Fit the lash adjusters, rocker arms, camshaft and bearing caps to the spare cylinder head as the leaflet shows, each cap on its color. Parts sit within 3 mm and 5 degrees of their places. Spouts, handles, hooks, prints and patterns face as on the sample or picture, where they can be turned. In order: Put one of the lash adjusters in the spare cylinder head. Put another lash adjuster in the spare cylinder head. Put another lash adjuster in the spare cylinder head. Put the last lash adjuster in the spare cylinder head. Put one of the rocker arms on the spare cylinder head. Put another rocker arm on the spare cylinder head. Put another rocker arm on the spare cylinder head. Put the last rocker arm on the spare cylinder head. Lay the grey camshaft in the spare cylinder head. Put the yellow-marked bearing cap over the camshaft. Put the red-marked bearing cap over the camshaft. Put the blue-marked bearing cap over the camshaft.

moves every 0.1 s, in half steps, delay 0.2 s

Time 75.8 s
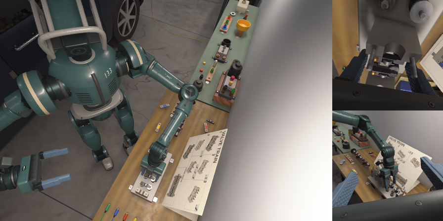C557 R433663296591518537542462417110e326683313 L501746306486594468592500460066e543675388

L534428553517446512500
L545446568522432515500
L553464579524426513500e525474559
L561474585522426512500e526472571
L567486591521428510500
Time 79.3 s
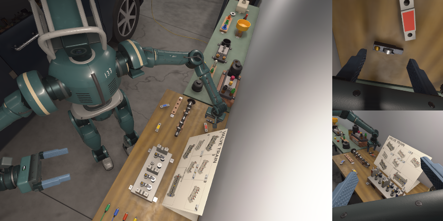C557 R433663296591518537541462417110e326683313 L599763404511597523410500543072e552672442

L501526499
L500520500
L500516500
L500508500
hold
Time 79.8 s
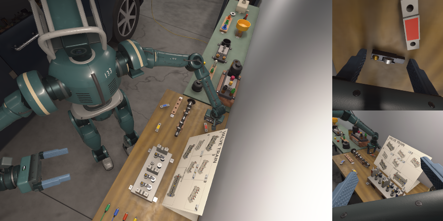C557 R433663296591518537541462417110e326683313 L599769403511597523410500543072e552674439

L500500500501500499460
L500500500501500499460
L500500500500500500460
L500500500500500500460
L500500500500500500490
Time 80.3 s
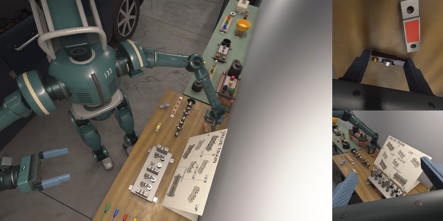C557 R433663296591518537541462417110e326683313 L599769403511597523410500543056e552675439

L500500500500500500490
L500500500500500500490
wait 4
L496480498500504503500
L489458494498512504500
L472438485498532510500
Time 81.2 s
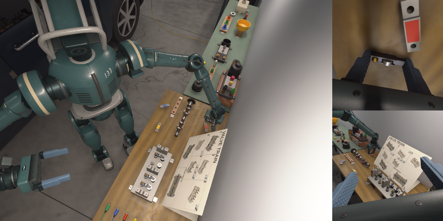C557 R433663296591518537541462417110e326683313 L599769403511597524410500543056e552674440

L451434475497554517500
L436434464495572518500
L426438457494578520500e493470534
L418440448495578518500
L412444443494576517500
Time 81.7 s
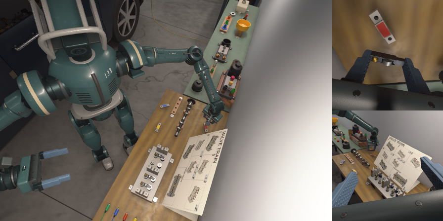C557 R433663296591518537542462417110e326683313 L589755398509598517431494572056e551668448

L410448437493576515500
L408450433493574513500
L407454428491572511500
L407458425491572508500
L409462421490572507500
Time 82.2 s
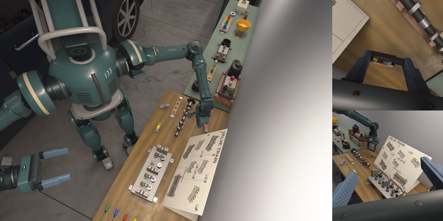C557 R433663296591518537542462417110e326683313 L564739382504600506501494600056e551664449

L409466418490572507500
L409470416489572505500e514490434
L410474414487572504500
L413480411487574501500
L416486412486576500500
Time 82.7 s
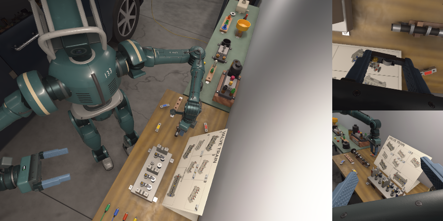C557 R433663296591518537542462417110e326683313 L543731363499600497556503583056e553664439

L422494412484576498500
L427502412483578497500
L436514418482580495500
L441524424482580492500e488514432
L452536435482574492500e486514442
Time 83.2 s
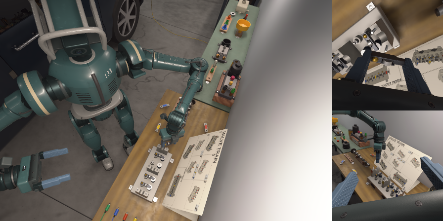C557 R433663296591518537541462417110e326683313 L520728338494599485598509520056e553665413

L463544447483564491500
L475554463487546493500
L485558478492528494500
L493550490496514498500
L499534496
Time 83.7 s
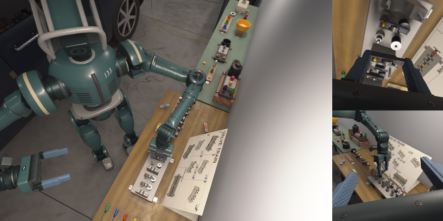C557 R433663296591518537541462417110e326683313 L510737325490597477594502467056e550669402

L501516499
hold
hold
L499500501
L497500503
L498502504
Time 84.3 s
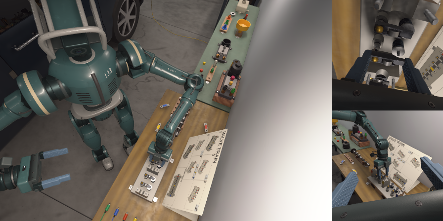C557 R433663296591518537542462417110e326683313 L509745323489597476592501461056e549674401

L500508503499500499500
L499512501
L500512500
L500510500
L500510500
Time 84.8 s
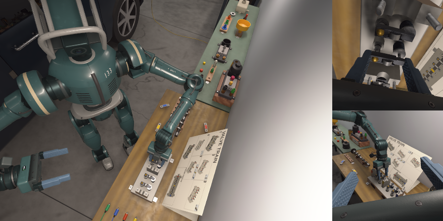C557 R433663296591518537541462417110e326683313 L508747324490596476592500461056e549675401

L500510500
L500508500
hold
L500502500
hold
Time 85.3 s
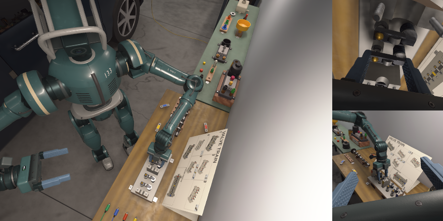C557 R433663296591518537541462417110e326683313 L508749324490596476592500461056e549676401

hold
L500502500500500500510
hold
hold
hold
hold
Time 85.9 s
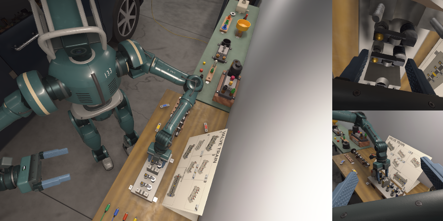C557 R433663296591518537541462417110e326683313 L508749324489596476592500461066e549676401

hold
L500480500
L503456503500500500471
L508426514500500497500e514456520
L518412533502500493500
L537418565503498486500
L553440593503498480500
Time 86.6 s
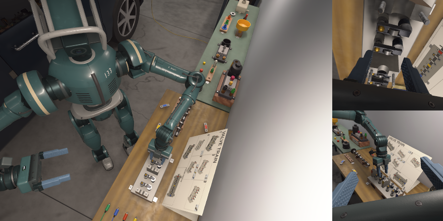C557 R433663296591518537542462417110e326683313 L510736327492597476592498461042e551668405

L562466612505498479500
L566490619503498480500
L566508622505498482500
L566520622503498483500
L566530619503498483500
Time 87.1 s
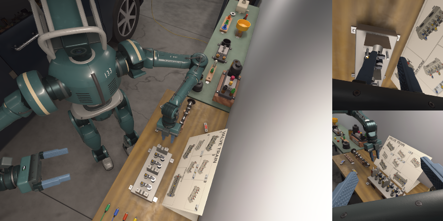C557 R433663296591518538542462417110e326683313 L524728351507597477591484462037e554663426

L565536618503498483500
L564542616506498483500
L562546612503498483500
L559550609503498483500
Re500500500 L555552602505498482500e446490576
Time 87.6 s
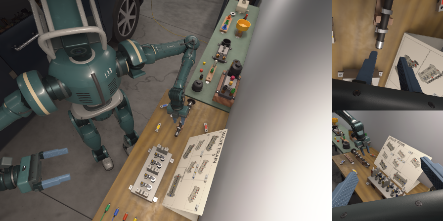C557 R433663296591518537542462417110e326683313 L541736382522596480589472463037e546664461

L546550583505498482500
L537548565502498484500
L523540544502498490500
L515532524502498493500
L507518510
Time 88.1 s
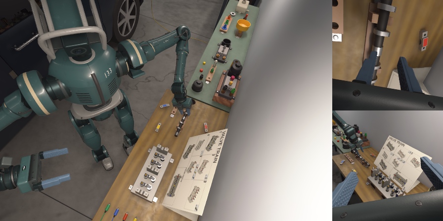C557 R433663296591518537542462417110e326683313 L553749404536592483584460464037e535661478

hold
hold
hold
L499514499
L499530499
L497540500
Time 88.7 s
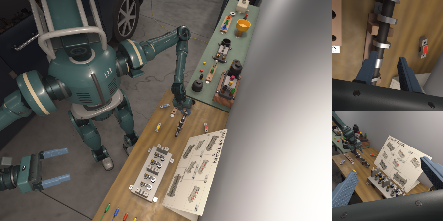C557 R433663296591518537541462417110e326683313 L554753406538591483584459464037e535661477

L500538500
L499530499
L500522500
hold
hold
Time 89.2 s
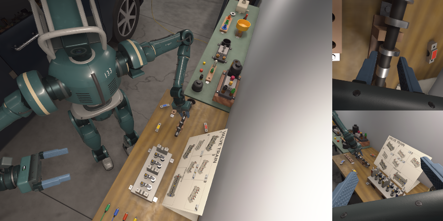C557 R433663296591518537541462417110e326683313 L554761406538591483584459464037e539663473

hold
L500500500500500500463
hold
hold
hold
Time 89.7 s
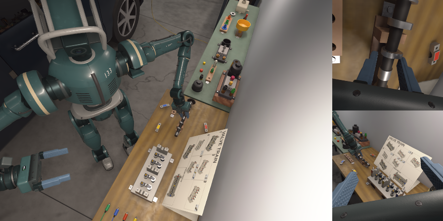C557 R433663296591518537542462417110e326683313 L554762406538591483584459464030e540663472

hold
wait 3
L500484500
L499464499
L498440483499500499500
L494426464
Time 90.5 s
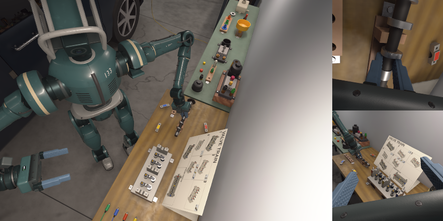C557 R434663296591518537542462417110e326683313 L554761406537591484584460464018e538662474

L486416439
L479418417
L471426400
L467438396
L463444394
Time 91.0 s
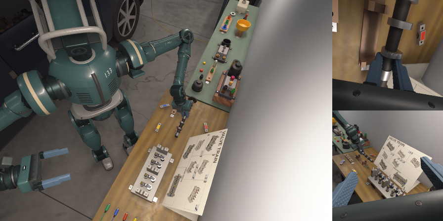C557 R433663296591518537542462417110e326683313 L551743392538591484584459464018e543663467

L460450394e548502385
L455454394e539496372
L449458394e529490368
L445462395497502500500
L442466398
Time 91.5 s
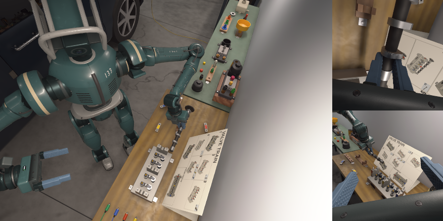C557 R433663296591518537542462417110e326683313 L542731368538591484584459464018e553664443

L436472401
L433478401
L429484402e469498375
L425492406499500499500e458498377
L426504416e453508393
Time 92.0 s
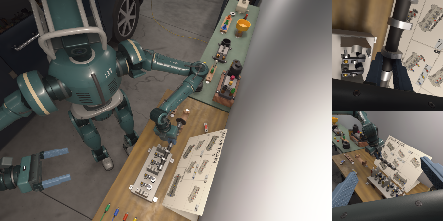C557 R433663296591518537542462417110e326683313 L526725342538591484584459464018e552664408

L434520430e455518415
L452536452e465524443
L471546472e474526464
L488542490e486520483
L497530497
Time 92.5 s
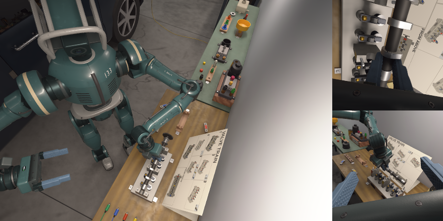C557 R433663296591518537541462417110e326683313 L509730321539591483584458465018e540669382

L500514500
hold
hold
hold
L500498503
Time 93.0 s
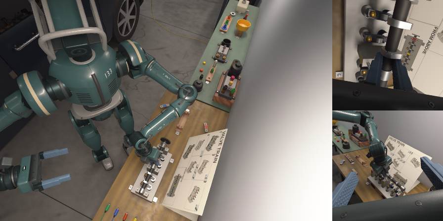C557 R433663296591518537542462417110e326683313 L508736320538591483583458464018e539671381

L500502503
L499506501
L499506501500500497500
L499506501
L499506501
L497506500
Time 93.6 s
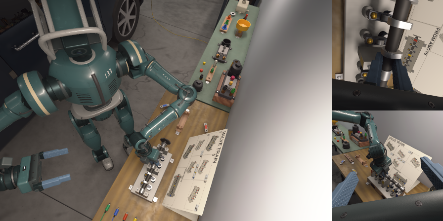C557 R433663296591518537542462417110e326683313 L508739320539590483583457464018e539672381

L497504500
L500504500
L500504500
L499506501
L499506501
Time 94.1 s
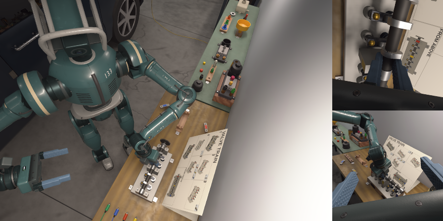C557 R433663296591518537542462417110e326683313 L508741320539590483583457464018e539673380

L499506501
L500506500
L499504501
hold
hold
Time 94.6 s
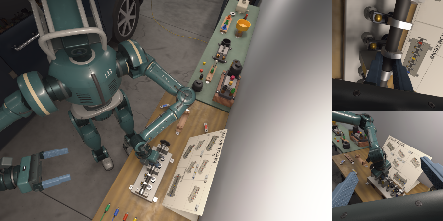C557 R433663296591518537542462417110e326683313 L508744320540590483583457464018e538675380

L499496501500500500500
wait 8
L500500500500500500511
hold
hold
hold
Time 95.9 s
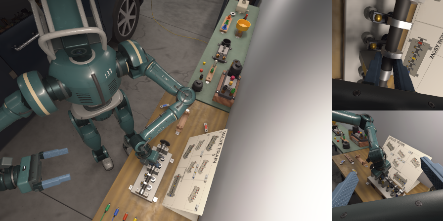C557 R433663296591518537541462417110e326683313 L508744320540590483583457464029e538675380

hold
hold
L499482501
L500460503501500501503
L507428510498500504500
L513412526496500510500
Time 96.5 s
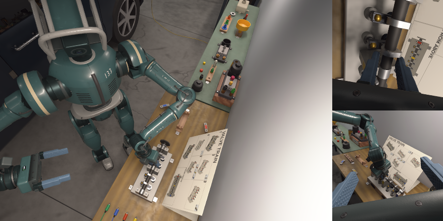C557 R433663296591518537542462417110e326683313 L508740320539590483583457464032e539673381

L527422560492502518500
L537452591489504527500e564474635
L537492614489504529500
L528522622488502528500
L517548622491502525500
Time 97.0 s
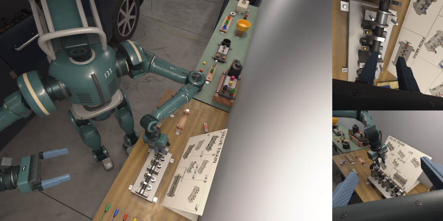C557 R433663296591518537542462417110e326683313 L515725338523594476589470465032e552666407

L508560619492502524500
L500568616492502521500
L491574613491502522500
L485578606491502522500
L482578597491502522500
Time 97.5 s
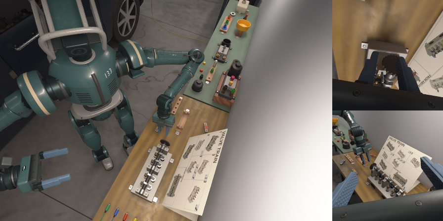C557 R433663296591518537542462417110e326683313 L516740368501594467593487465032e550669450

L480570580492502521500
L481562562494502517500
L486548538495502513500
L492536521497502508500
L496520510
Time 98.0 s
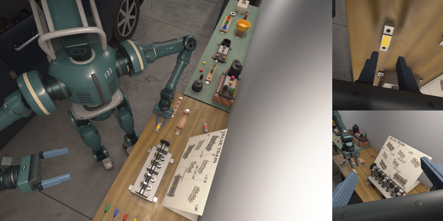C557 R433663296591518537541462417110e326683313 L511756386486591461593499464032e543666466

hold
hold
hold
hold
L502510496
L502520496500498500500
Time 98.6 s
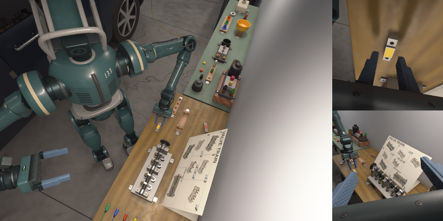C557 R433663296591518537542462417110e326683313 L510760388483590461593501463032e543666466

L502526496
L501526499
L500520500
L500514500
L500508500
